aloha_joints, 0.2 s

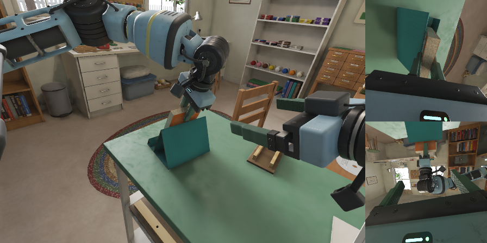R joints 101 60 -52 101 -45 59 -60, 537 -184 282, 15 94 -31, -98 10 -16, 110. L joints 141 1 -113 67 -74 97 56, 575 65 154, 2 38 -93, 5 92 38, 20. Torso joints 355. Base. Camera 245 -308 429, 56 64 -52, 78 -62 7
[2.467, 0.020, -1.978, 1.165, -1.290, 1.698, 0.970, 0.18, 1.756, 1.040, -0.916, 1.758, -0.792, 1.023, -1.045, 1.00, 0.355, 0.000, 0.000, 0.000]

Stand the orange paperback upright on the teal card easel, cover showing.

[2.468, 0.020, -1.976, 1.164, -1.290, 1.697, 0.969, 0.39, 1.755, 1.039, -0.916, 1.757, -0.792, 1.023, -1.046, 1.00, 0.355, 0.000, 0.000, 0.000]
